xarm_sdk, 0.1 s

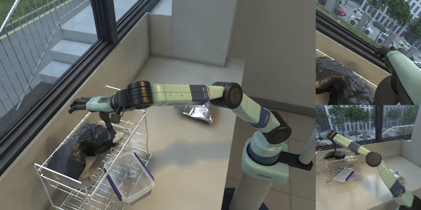R 688 434 1223, 35 11 -93, 93 -2 35, 96, tips 15 -36 106, 21 130 107, 4 130 108, -13 131 105, -30 124 85. Camera 258 963 1892, 24 -70 -67, -95 -32 -1
arm.set_servo_cartesian([688.2, 434.2, 1222.9, 159.1, -6.3, 91.2])
arm.set_gripper_position(850)
arm.move_thumb(15.0, -36.1, 106.2)
arm.move_index(21.0, 130.0, 107.3)
arm.move_middle(4.1, 130.4, 108.0)
arm.move_ring(-12.6, 130.7, 104.7)
arm.move_little(-30.3, 124.1, 84.6)

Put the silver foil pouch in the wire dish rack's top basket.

arm.set_servo_cartesian([668.5, 374.1, 1241.6, 161.4, -5.4, 84.0])
arm.move_thumb(15.0, -36.4, 105.8)
arm.move_index(21.1, 130.2, 107.2)
arm.move_middle(4.0, 130.8, 108.0)
arm.move_ring(-12.5, 131.0, 104.5)
arm.move_little(-30.4, 125.6, 83.4)
